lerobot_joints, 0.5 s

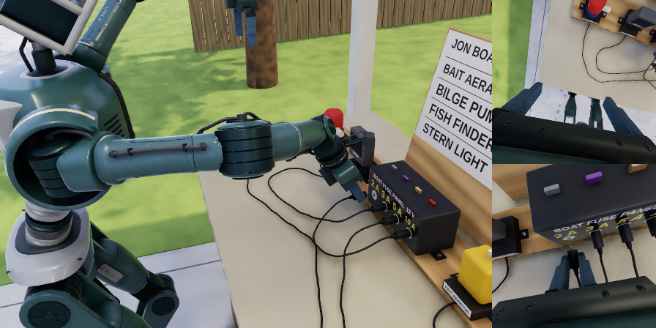R joints 98 28 -116 78 -106 53 -116, 643 -173 904, 49 -3 -87, -6 -100 0, 17. L joints 138 27 -123 70 -49 99 -147, 501 208 1212, 0 0 -100, 0 -100 0, 110. Torso joints 379. Base. Camera 186 -929 1496, 21 84 -50, 96 -28 -7
{"right_j1.pos": 98.0, "right_j2.pos": 27.9, "right_j3.pos": -116.2, "right_j4.pos": 78.1, "right_j5.pos": -105.8, "right_j6.pos": 53.3, "right_j7.pos": -116.4, "right_grip.pos": 15, "left_j1.pos": 138.4, "left_j2.pos": 27.3, "left_j3.pos": -123.0, "left_j4.pos": 69.7, "left_j5.pos": -49.0, "left_j6.pos": 99.2, "left_j7.pos": -146.7, "left_grip.pos": 100, "t1.pos": 379.2, "forward.pos": 0.0, "left.pos": 0.0, "turn_left.pos": 0.0}

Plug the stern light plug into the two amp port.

{"right_j1.pos": 96.8, "right_j2.pos": 27.0, "right_j3.pos": -116.1, "right_j4.pos": 75.7, "right_j5.pos": -105.8, "right_j6.pos": 52.2, "right_j7.pos": -117.4, "right_grip.pos": 0, "left_j1.pos": 138.4, "left_j2.pos": 27.4, "left_j3.pos": -123.0, "left_j4.pos": 69.7, "left_j5.pos": -48.9, "left_j6.pos": 99.2, "left_j7.pos": -146.8, "left_grip.pos": 100, "t1.pos": 379.3, "forward.pos": 0.0, "left.pos": 0.0, "turn_left.pos": 0.0}
